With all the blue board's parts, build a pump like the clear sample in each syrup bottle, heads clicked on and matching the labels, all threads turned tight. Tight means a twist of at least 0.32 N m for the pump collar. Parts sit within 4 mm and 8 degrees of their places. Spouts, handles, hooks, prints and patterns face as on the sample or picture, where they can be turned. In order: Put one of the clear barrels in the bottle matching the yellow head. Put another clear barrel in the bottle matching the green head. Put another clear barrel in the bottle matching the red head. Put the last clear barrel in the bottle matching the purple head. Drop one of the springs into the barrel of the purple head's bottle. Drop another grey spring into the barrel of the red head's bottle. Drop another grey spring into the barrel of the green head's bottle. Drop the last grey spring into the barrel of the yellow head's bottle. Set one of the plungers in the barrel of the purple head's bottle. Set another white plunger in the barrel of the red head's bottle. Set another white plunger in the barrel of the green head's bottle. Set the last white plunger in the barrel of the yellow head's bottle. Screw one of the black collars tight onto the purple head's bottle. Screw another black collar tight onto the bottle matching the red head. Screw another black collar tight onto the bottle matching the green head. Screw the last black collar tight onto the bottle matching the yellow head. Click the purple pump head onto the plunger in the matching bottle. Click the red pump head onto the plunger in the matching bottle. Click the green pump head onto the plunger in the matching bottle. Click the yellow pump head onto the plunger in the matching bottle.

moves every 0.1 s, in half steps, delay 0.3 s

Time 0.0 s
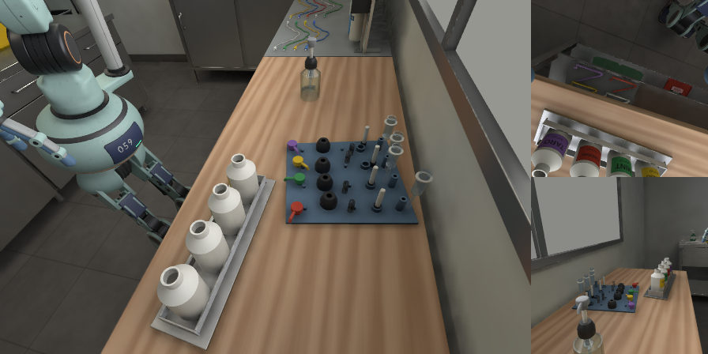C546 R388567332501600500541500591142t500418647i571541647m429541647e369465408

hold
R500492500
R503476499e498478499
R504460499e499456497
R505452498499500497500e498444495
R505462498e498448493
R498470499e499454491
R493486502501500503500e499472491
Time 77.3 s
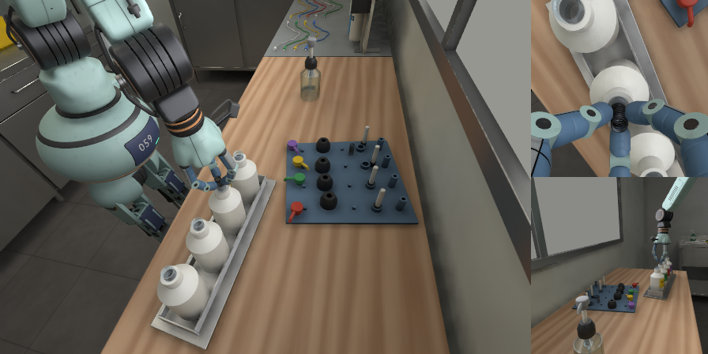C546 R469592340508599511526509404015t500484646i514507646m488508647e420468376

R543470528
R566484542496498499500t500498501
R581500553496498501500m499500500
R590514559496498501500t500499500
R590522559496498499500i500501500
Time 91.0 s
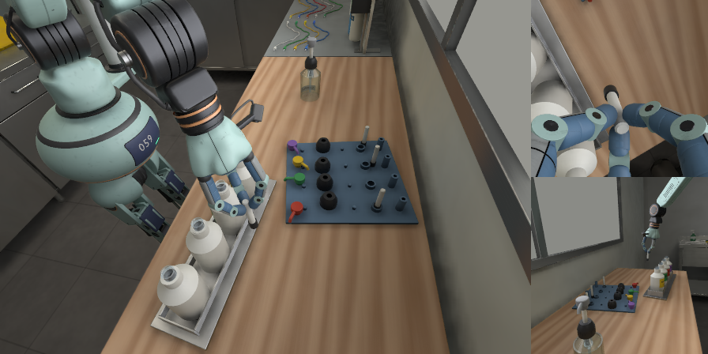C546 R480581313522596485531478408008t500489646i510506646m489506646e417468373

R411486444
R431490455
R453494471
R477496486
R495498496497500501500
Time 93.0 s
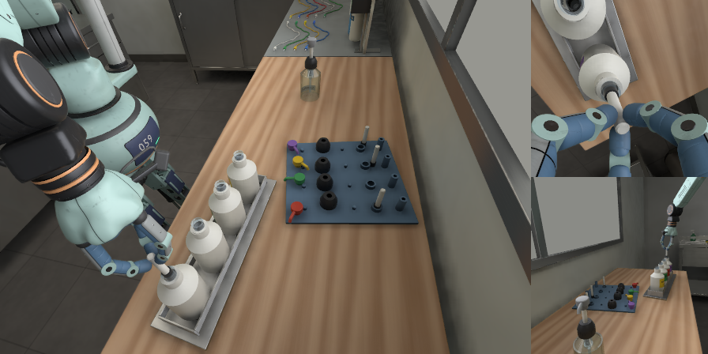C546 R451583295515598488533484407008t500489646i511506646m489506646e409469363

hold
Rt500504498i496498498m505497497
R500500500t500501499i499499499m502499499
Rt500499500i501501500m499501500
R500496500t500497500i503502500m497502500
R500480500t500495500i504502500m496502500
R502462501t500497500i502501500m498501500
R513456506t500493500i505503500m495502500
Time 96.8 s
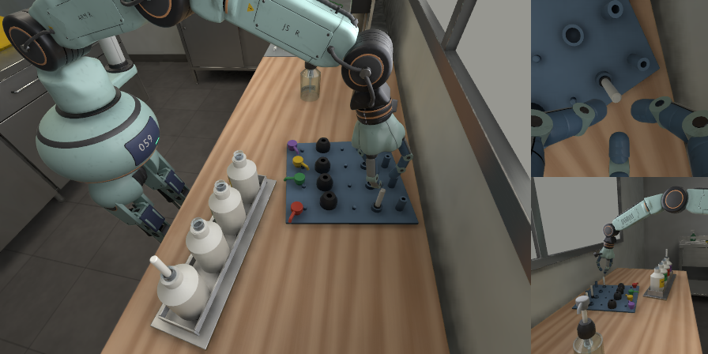C546 R555605346528595487539477411025t500479646i517510646m482510646e460519383

R508544494t500505500i497498500m504498500
R503540497
R501532498i497498500
R500518500t500505500i496498500m504498500
Rm504498500
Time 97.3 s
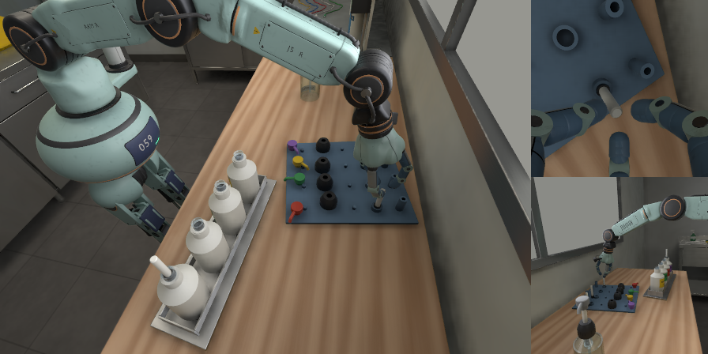C546 R557614345528595488539477411024t500480646i517509646m483510646e462528382

Rt500504500i496498500m504498500
Rt500505500i496498500m504498500
Rt500499500i501500500m504498500
Rt500501499i498499499m502499499
Rt500504497i494496496m505497496
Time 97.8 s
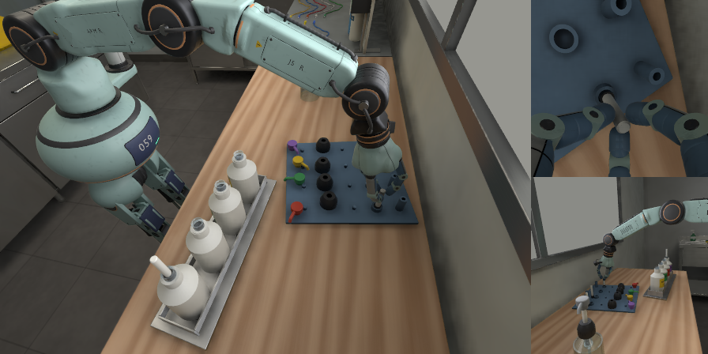C546 R557618344529595488539477411011t500487647i512507646m488507646e462531381

Rt500507496i490495495m506496495
R500496500t500506497i492496496m506496496
R500480500t500505498i494496497m505497498
R498460499
R487444495t500504499i495497498m505498498
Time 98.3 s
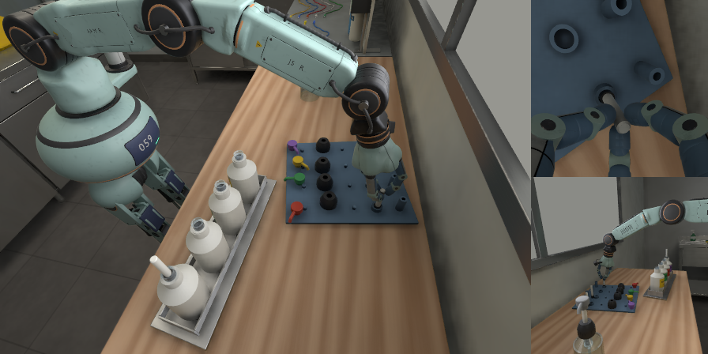C546 R557618344529595488539477411008t500488646i511506646m490506646e462531381

R469436491
R443434482m504498498
R419438476
R405446476
R401456474i495496497m505497497
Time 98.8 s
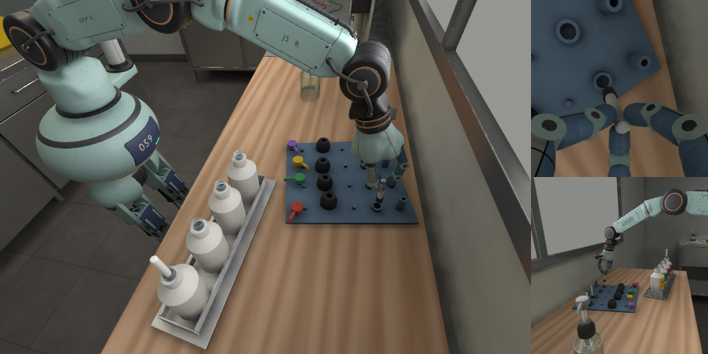C546 R553605343529595488539477411008t500488647i511507646m490506646e458512381

R397462473t500505498i494496497m506497497
R398466471
R394468470t500505497
R396472470
R398474471502498501500m505497497
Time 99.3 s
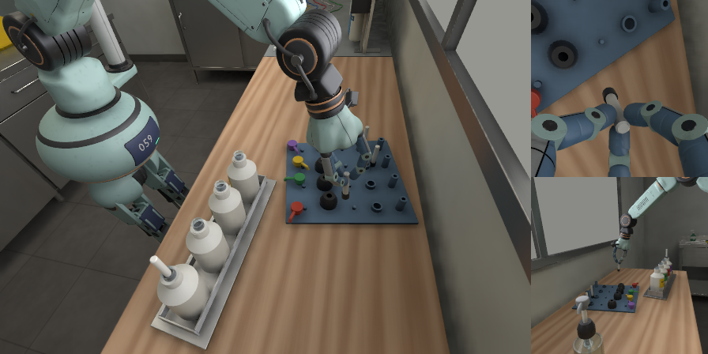C546 R529593337529595487538476411008t500488647i511506646m490506646e445489379

R396474470
R394476470
R394478470
R396478470
R394478470
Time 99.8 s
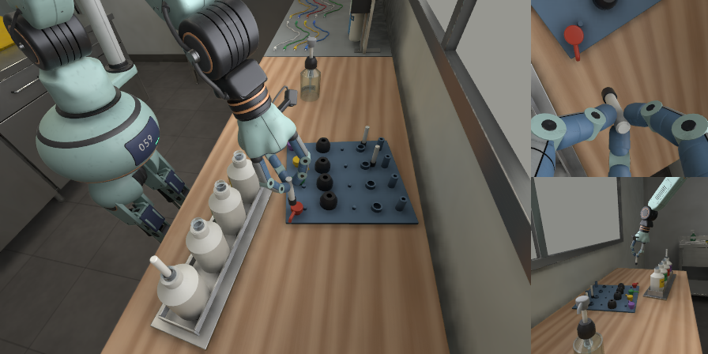C546 R501585329530595488539476411008t500488646i511506646m490506646e427472378

R394480470
R402484472
R422488480
R448492486
R473496493t500504498i495496497m504498498
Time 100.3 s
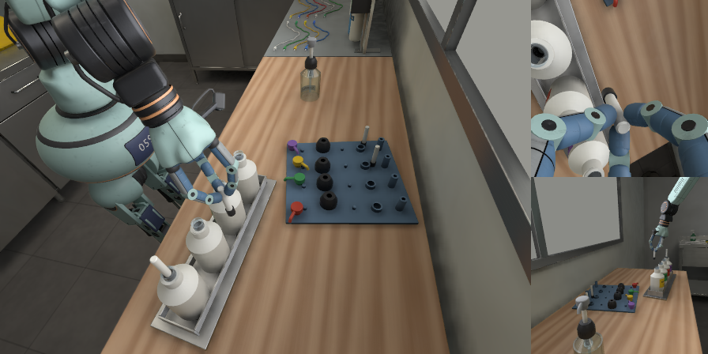C546 R469579320530595488539476411008t500488646i511506646m490506646e409461378

Rt500503499i496497498
hold
hold
R503506499506500508500t500504498m503498499
R505512498510500514500
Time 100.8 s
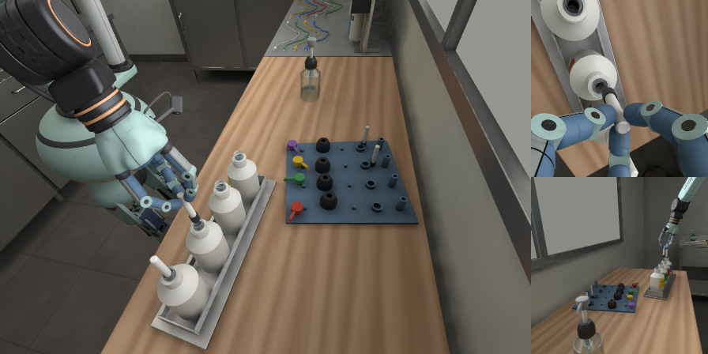C546 R459577317530595488539477411008t500488646i511506646m490506646e405459379

R503516497507500511500
R501516498
R500514500
R499516502
R500518500
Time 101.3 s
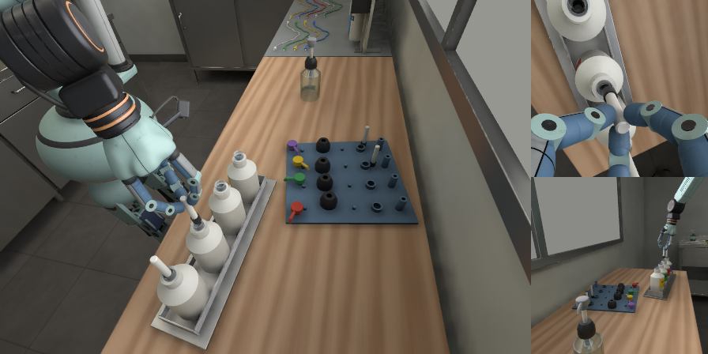C546 R460580317523597493540484410009t500488646i511506646m489506646e408462375

R500522500
R500520500m505498497
R500516500t500505498i495496497m505497497
R500510500i494496497m506497497
hold
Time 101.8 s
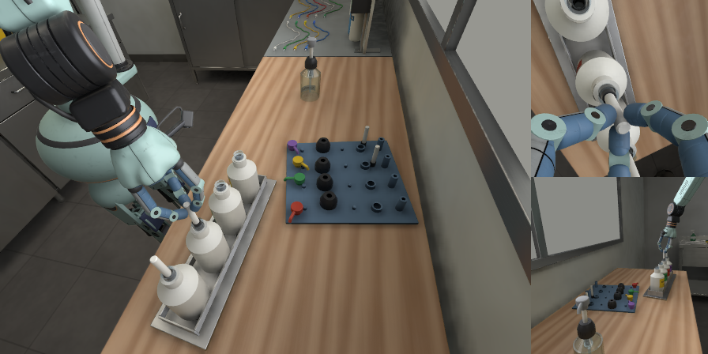C546 R460584317523597493540484410008t500488646i511506646m490506646e410464373

hold
Rt500502499i497498499m503498499
R500502500t500499500i500499500m500499500
R500500500t500498500i502501500m498501500
R500496500t500496500i504502500m496502500
R500480500t500494500i505503500m494504500
R502462501t500496500i503502500m497502500
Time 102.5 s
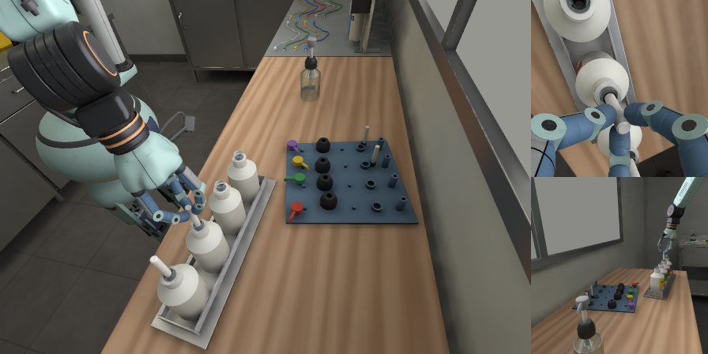C546 R460586317523597492541483410009t500488646i512506646m490506646e410464373

R513454511t500495500i503502500m495503500
R529460525500502500500
R553474544
R571488558500502500500i501501500
R581500566
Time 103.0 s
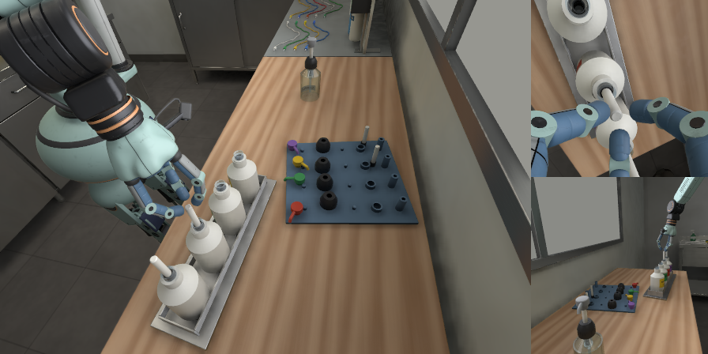C546 R461579318523597492540483410020t500482646i516509646m485509646e408461377

R582508569500502500500
R580516568
R580518568
R580520568501502498500
R580522568
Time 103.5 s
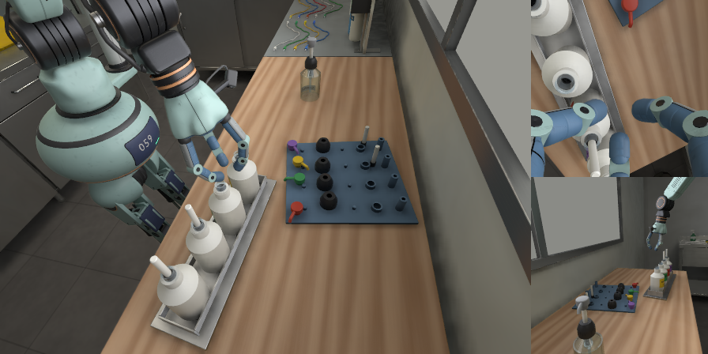C546 R479576334522597492539483409025t500479646i518510646m482510646e414461384

R582524569
R582526569501502498500
R580528568
R580528568
R580528568499502497500
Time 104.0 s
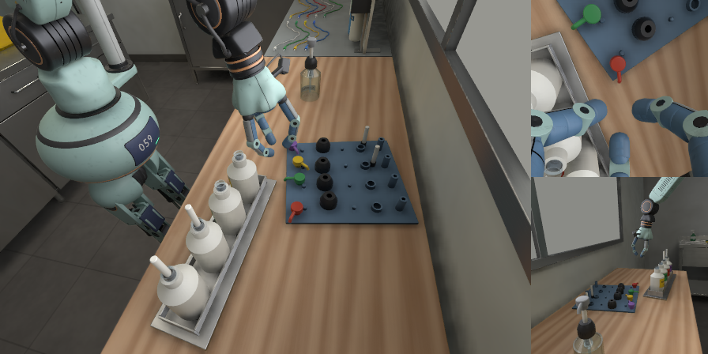C546 R504582354522597491537483409026t500479646i518510646m482510646e430469390

R578528567
R580530568
R581530566
R579530565501502498500
R579530565
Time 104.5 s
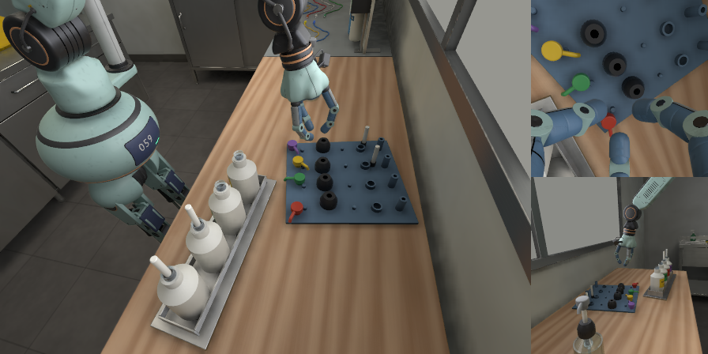C546 R524589371523597490535483408026t500479646i518510646m482510646e441477396

R580532568
R578532567499502497500
R577532565
R574532562
R560526548501502498500
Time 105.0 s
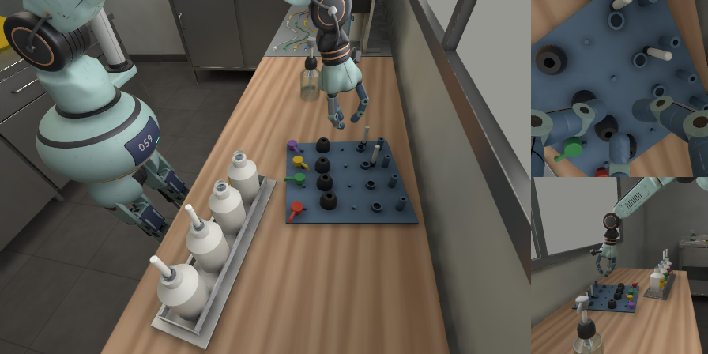C546 R548599391523597490534483408026t500479646i518510646m482510646e458499406

R539516533
R520506515
hold
hold
hold
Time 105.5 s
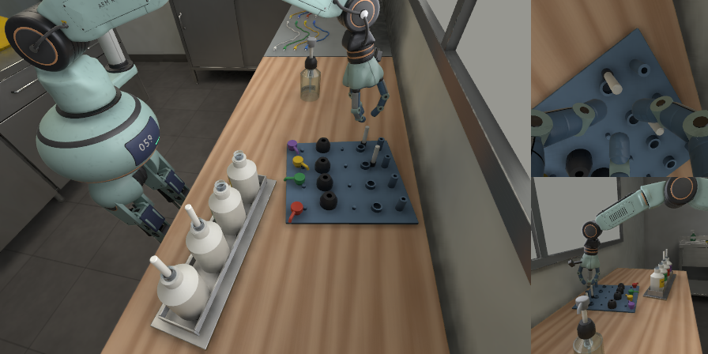C546 R562605403523597490533483407026t500479646i518510646m482510646e465517411

R500500500
R500502500
R504516499
R507532498
R508542496498500499500
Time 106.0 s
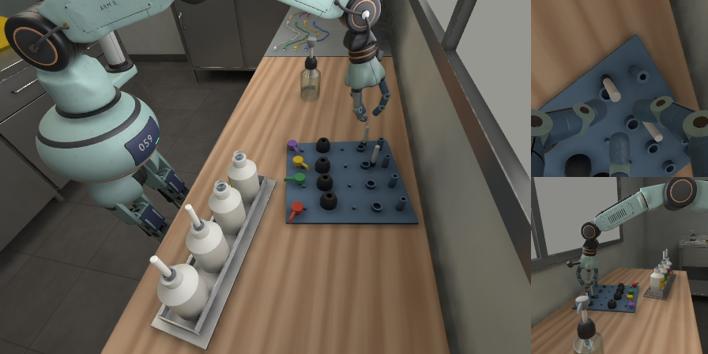C546 R563605404523597490533482407026t500479646i518510646m482510646e466518412

R508546496t500504500i496498500m503498500
R504542499
R502532501t500504500i496498500
R500518500t500504500i496498500m503498500
Rt500504500i496498500m503498500
